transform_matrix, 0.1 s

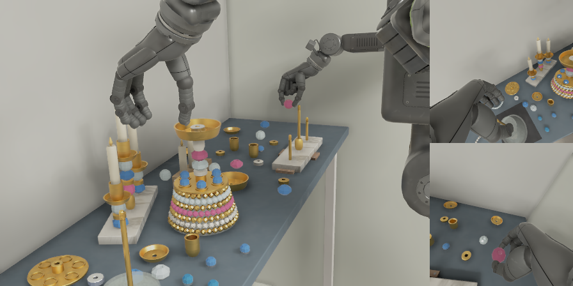R 418 -505 119, 9 35 -93, 97 -26 0, 14, tips 15 27 124, 15 67 125, 7 45 63, -10 43 56, -22 42 50. L 327 433 337, 0 -20 -98, -100 0 0, 47, tips 15 -16 124, 21 -78 126, 4 -78 125, -12 -78 122, -27 -80 109. Base. Camera -25 1019 518, 40 -86 -32, -91 -41 -5
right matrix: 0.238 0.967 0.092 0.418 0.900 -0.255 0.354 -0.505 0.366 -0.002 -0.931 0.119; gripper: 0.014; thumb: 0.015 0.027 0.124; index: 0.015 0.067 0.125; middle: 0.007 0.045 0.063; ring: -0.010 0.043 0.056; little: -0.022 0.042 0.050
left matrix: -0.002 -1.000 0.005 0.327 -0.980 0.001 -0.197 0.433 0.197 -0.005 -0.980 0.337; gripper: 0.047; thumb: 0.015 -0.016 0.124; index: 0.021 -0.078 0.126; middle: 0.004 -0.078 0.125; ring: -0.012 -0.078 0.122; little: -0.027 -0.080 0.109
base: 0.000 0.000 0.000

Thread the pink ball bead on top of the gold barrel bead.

right matrix: 0.085 0.996 0.034 0.405 0.923 -0.092 0.373 -0.473 0.374 0.000 -0.927 0.142; gripper: 0.000; thumb: 0.016 0.039 0.121; index: 0.017 0.054 0.122; ring: -0.011 0.043 0.055
left matrix: -0.002 -1.000 0.004 0.327 -0.980 0.001 -0.198 0.433 0.198 -0.005 -0.980 0.337; gripper: 0.048; thumb: 0.015 -0.015 0.124
